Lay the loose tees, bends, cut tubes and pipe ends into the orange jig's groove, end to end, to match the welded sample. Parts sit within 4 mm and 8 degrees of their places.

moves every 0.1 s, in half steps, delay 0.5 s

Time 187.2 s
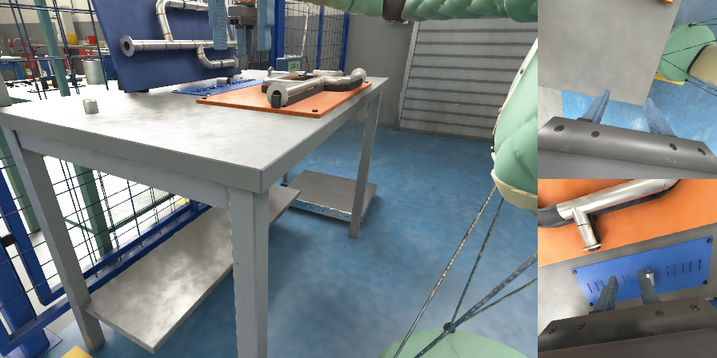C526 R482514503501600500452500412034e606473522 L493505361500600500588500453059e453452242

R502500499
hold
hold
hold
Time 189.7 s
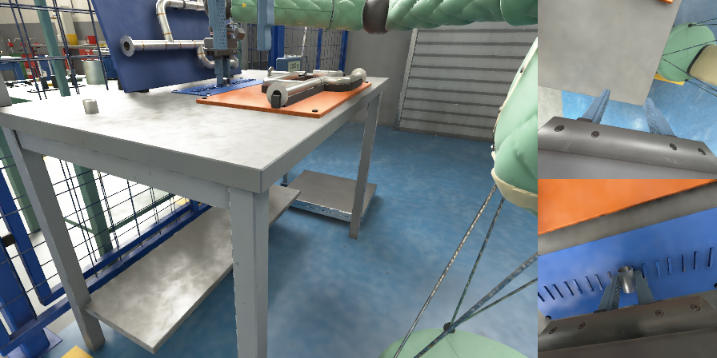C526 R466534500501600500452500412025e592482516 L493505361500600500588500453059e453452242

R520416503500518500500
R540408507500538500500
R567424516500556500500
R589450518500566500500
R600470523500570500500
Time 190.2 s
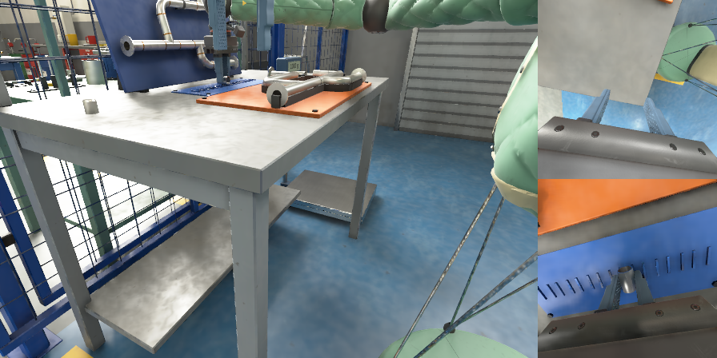C526 R466531500501600500452500413024e592481516 L493505361500600500588500453059e453452242

R602482522500572500500
R604492522500572500500
R606496521500574500500e590502517
R609500523499572498500
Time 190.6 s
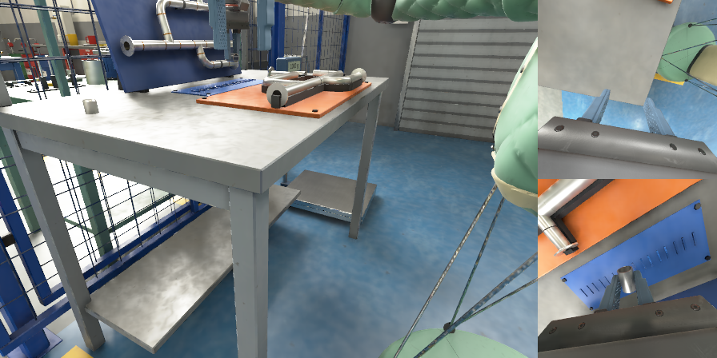C526 R479514503500600501423501437024e604473521 L493505361500600500588500453059e453452242

R609504523498572499500
R604512522498572501500
R595522520500568500500
R573532516500550500500
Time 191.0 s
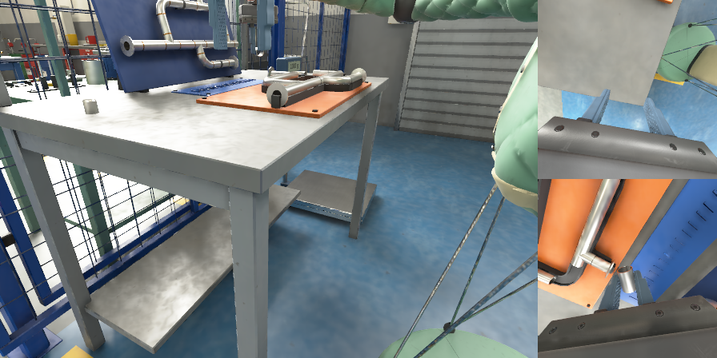C526 R497512508500600501403500477024e618474525 L493505361500600500588500453059e453452242

R546536509500526500500
R522524504499512498500
hold
R501498496500500500500
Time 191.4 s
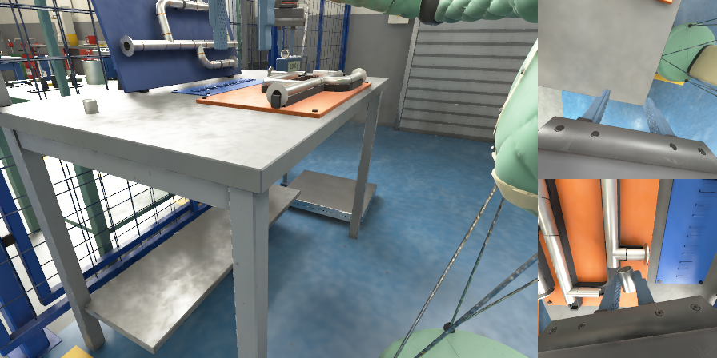C526 R521515513500600500406500535024e646475529 L493505361500600500588500453059e453452242

R501496496
R501498498
R501512498
R501526496
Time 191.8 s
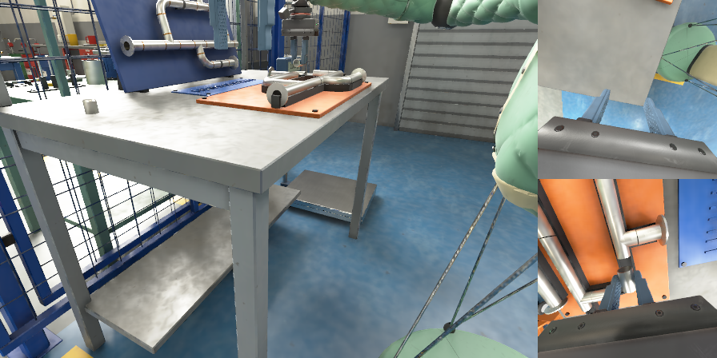C526 R527520515501600500412501547024e652477529 L493505361500600500588500453059e453452242

R498532494e485510500
R495530491
R498524492
R500518494
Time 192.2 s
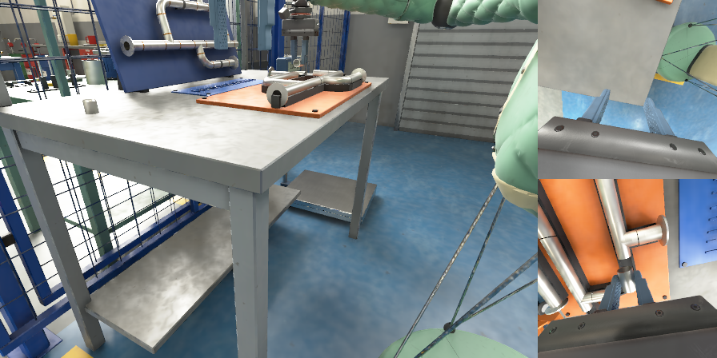C526 R528521515501600500412501547024e652478529 L493505361500600500588500453059e453452242

R501508498
hold
hold
R502498499500500500510
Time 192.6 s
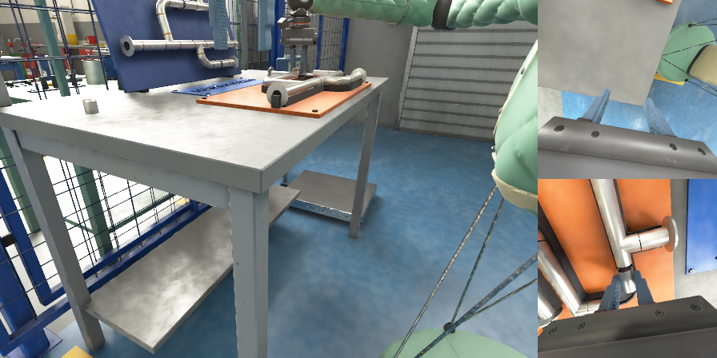C526 R527528514501600500412501547024e652479529 L493505361500600500588500453059e453452242

hold
hold
hold
R501484498
R501458498
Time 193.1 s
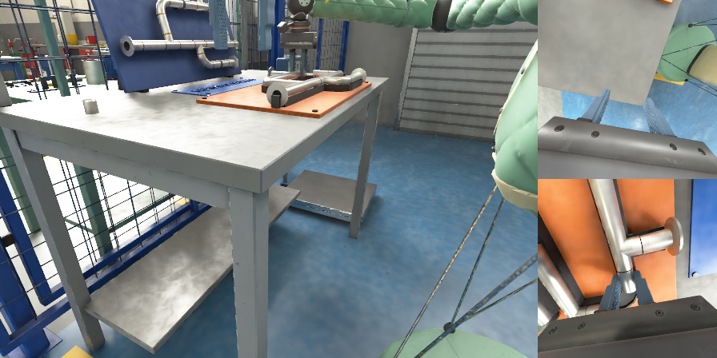C526 R527529513500600500412500547024e652480528 L493505361500600500588500453059e453452242

R502434514502508499500
R506422542502526499500
R511430574500542500512
R514452598500550500500e502484501
